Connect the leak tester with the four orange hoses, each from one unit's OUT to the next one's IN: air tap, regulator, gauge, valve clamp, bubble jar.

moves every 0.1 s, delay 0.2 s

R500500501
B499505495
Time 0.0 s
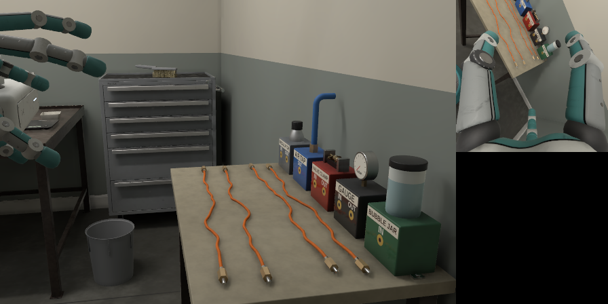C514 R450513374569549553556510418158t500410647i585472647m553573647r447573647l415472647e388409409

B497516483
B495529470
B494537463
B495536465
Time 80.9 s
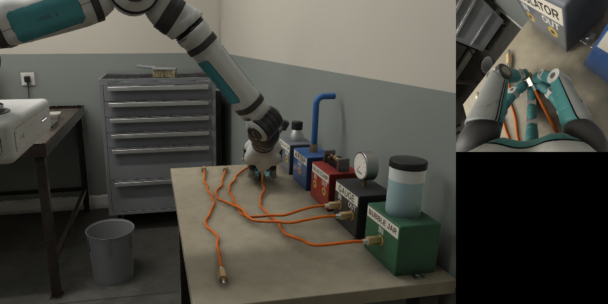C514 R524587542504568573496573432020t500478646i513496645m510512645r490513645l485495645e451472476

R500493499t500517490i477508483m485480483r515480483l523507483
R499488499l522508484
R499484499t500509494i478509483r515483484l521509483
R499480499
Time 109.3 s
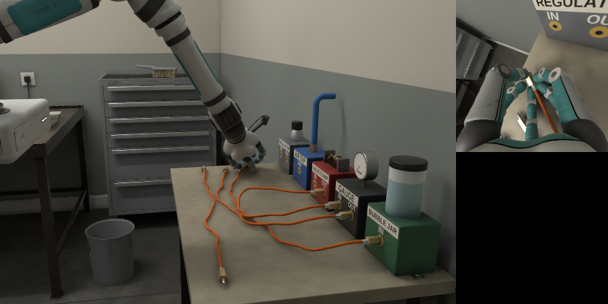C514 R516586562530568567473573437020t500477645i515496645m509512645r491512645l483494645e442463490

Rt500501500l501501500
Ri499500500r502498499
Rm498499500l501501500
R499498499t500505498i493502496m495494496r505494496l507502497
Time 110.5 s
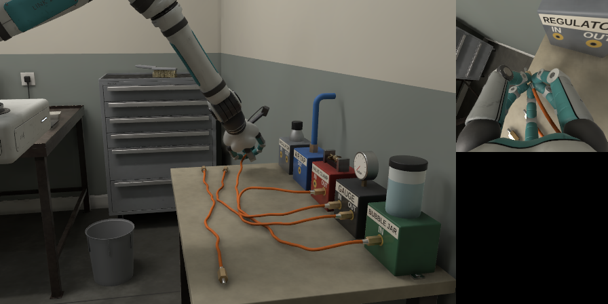C514 R516579562530568567473573438008t500484642i512495644m507508643r493508644l488495643e439459489

R499494499
hold
hold
hold
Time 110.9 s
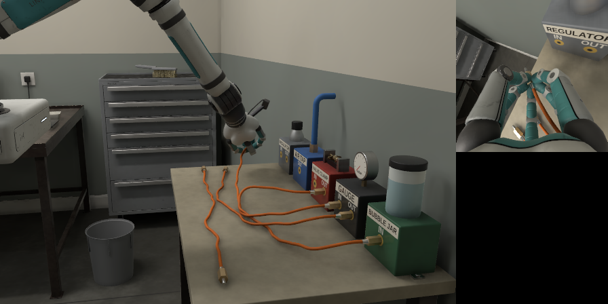C514 R516575562529568567473573437008t500484642i512495644m507508643r493508644l488495643e438456488

R499492499499502501500
R498486498498505501500
R496483496496508502500
R494485493494511504500
R494487491493514504500
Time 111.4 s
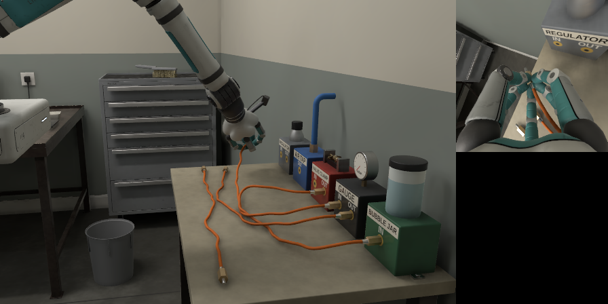C514 R516572562532570564469571437008t500484642i512495644m507508643r493508644l488495643e436453488

R493490489493515503500
R493494488494516502500
R494497488495517501500
R496500488495517499500
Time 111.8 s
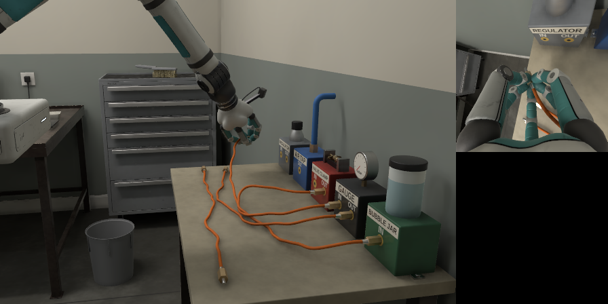C514 R514567557540577549453563439008t500484642i512495644m507508643r493508644l488495643e429446488

R497504488496517498500
R499507489497517497500
R501509491498517496500
R503510493500516494500
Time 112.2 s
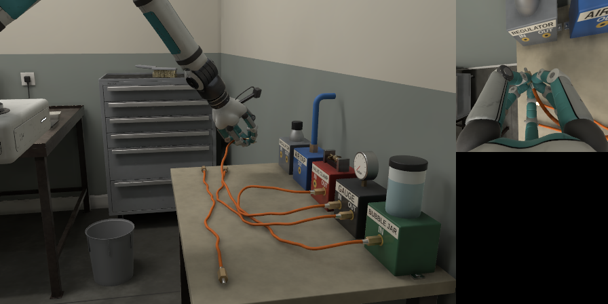C514 R513568552551579533439561449008t500484642i512495644m507508643r493508644l488495643e424443491

R504510494502516492500
R506510495503516491500
R507511497504515491500
R509512498506513490500
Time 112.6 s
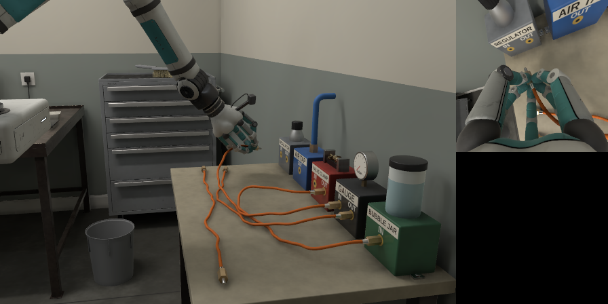C514 R515572549565573520435567465008t500484642i512495644m507508643r493508644l488495643e424447496

R511513499507511490500
R514513500506509491500
R517512500505506493500
R518509501503503496500
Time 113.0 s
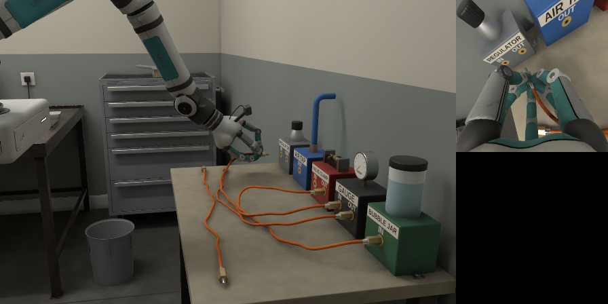C514 R521578549577562513440578483008t500484642i512495644m507508643r493508644l488495643e427454502

R516505501
R509502500
R504500500
hold
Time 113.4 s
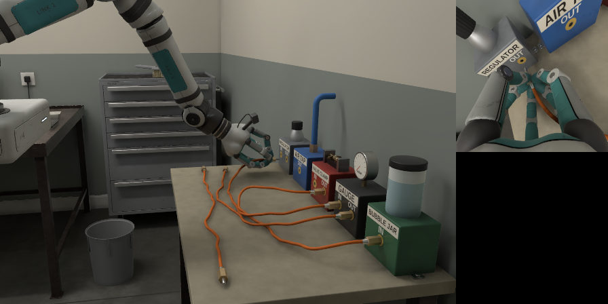C514 R528582550581558511443581489008t500484642i512495644m507508643r493508644l488495643e431462504

hold
hold
R500498499501499500500
R503498499503497501500
R505498499505495501500
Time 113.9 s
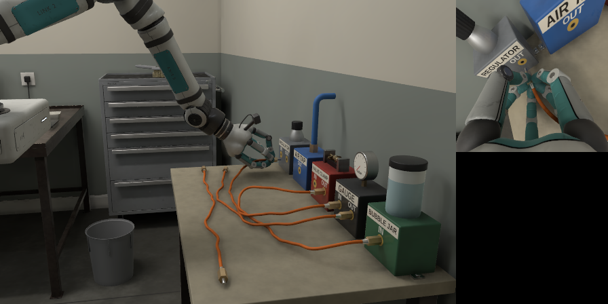C514 R529582550581558511443581489008t500484642i512495644m507508643r493508644l488495643e432463504

R505498499505494501500
R504498499504495501500
R505498499502497501500
R505499499
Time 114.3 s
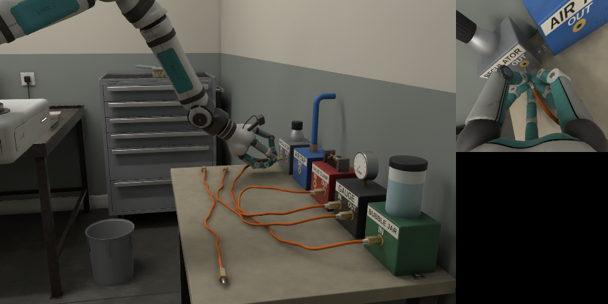C514 R531582551579558520443581489008t500484642i512495644m507508643r493508644l488495643e434462502

R505499500
R504499500
R504498500
R506497501
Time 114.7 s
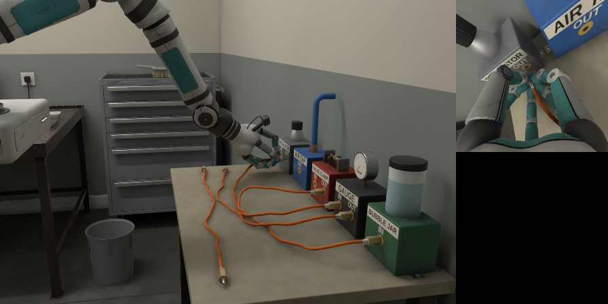C514 R533582551578559523442581489008t500484642i512495644m507508643r493508644l488495643e435463500

R507497501
R508496502
R508496502
R508495501
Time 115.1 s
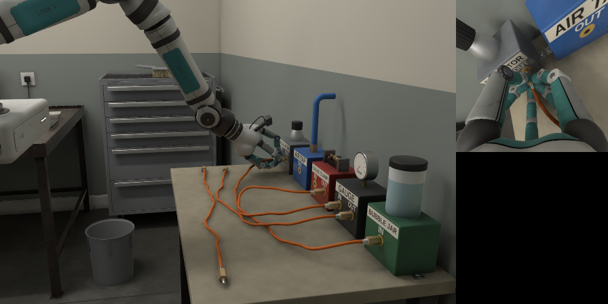C514 R534582551577559523442581489008t500485642i512496644m506508643r493508644l488495643e436464500

R510495502
R511494502
R513494502
R515493503
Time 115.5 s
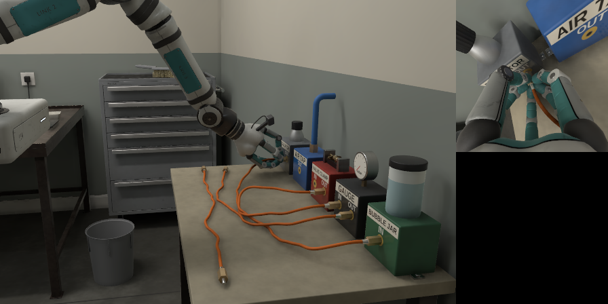C514 R535582552577560523441580489008t500486642i512497644m506509643r493508644l488496643e436464500

R514494502t500510494m486480483l521507484
R515493502r516480482
R517493503
R519493503l521506485
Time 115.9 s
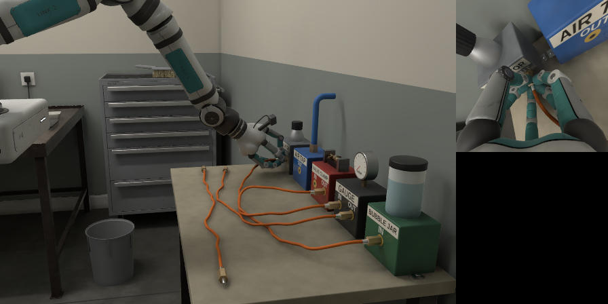C514 R537581552577560523441580488009t500487641i512498643m505511644r492510644l488497643e437465500

R501500499500500500500
hold
hold
hold
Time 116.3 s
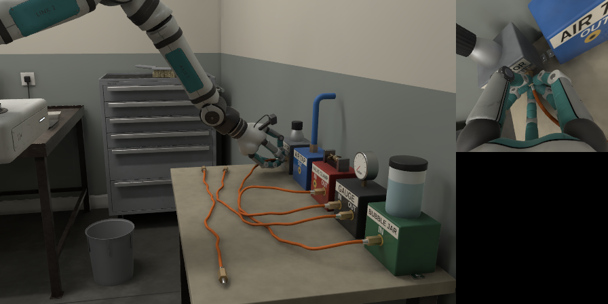C514 R537581552576561522440579488008t500487641i512498643m505510644r492509644l488496643e437465500

hold
hold
R502500499t500509495i478505484m487479483r516481483
R501499499t500503499i487503491m493487490r510488490l513504491
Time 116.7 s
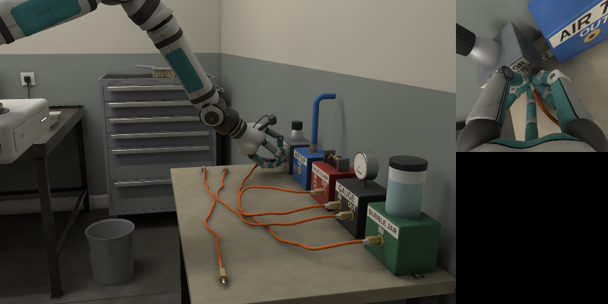C514 R537582552576560523441580488008t500487641i512498643m505510644r492509644l488496643e437465500

Rt500493503i503498499m503502499r500503498l497499499
R500498499t500487505i513494503m510511502r493512502l487496503
R499497498t500486505i514494503m511513503r492514502l486496503
R496495497t500490503i512495503m510512503r492512503
R489489496t500494502i505498501m504505501r497505501l495499501
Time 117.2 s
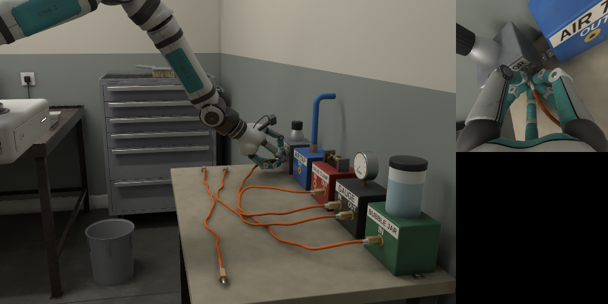C514 R537582552576560523441580488017t500481644i515496643m508513644r490512644l484494643e436465500

R483483495500499500500
R478477493497494503500t500500501m499499500r501499500
R477472493494488507500t500501500
R478473494492482510500
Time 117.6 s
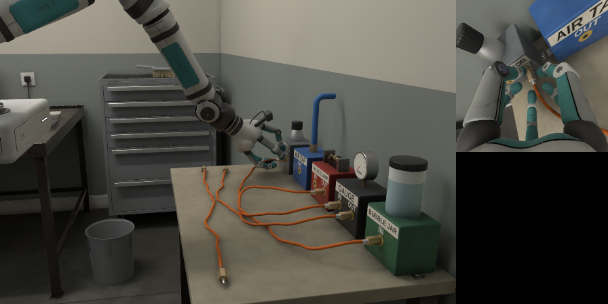C514 R533578551576560523441580488041t500472647i526491646m517523646r484523646l474492646e434459499

R478479496489477512500
R479486497487475512500
R479492498486474512500
R479497499486474512500
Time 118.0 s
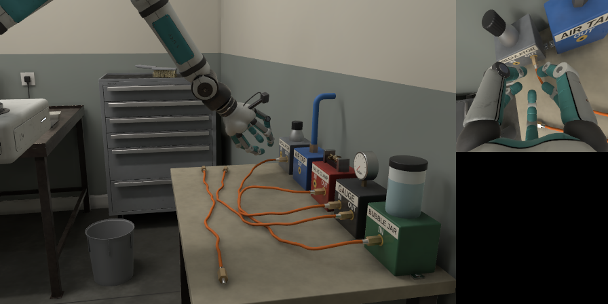C514 R523568549561573532437569463038t500472647i526491646m516522646r484522646l474492646e428446491

R479500499485474511500
R480499500485475511500
R480499500485475510500
R479499501485475510500
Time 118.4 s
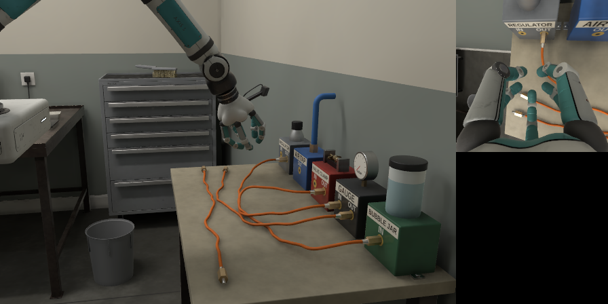C514 R513567548536588532449547428038t500472647i526491646m516522646r484522646l474492646e426444488

R479500501485475510500
R481504501486478509500
R484508501487482508500
R489511501490487506500
